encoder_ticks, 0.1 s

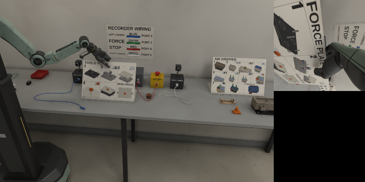R joints 75 28 86 11 -71 -93, 274 -687 1056, -27 -70 -66, 95 -6 -32, 22, tips 19 34 149, 31 74 150, 8 76 150, -13 49 80. Torso joints 783. Base. Camera -1243 -957 1720, 86 3 -51, 3 -100 0
2901,2365,3029,2178,1236,988,22,19,34,149,31,74,150,8,76,150,-13,49,80,783,0,0,2048

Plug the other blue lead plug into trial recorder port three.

2901,2365,3029,2178,1236,988,13,20,38,149,31,68,150,8,70,150,-13,49,80,783,0,0,2048
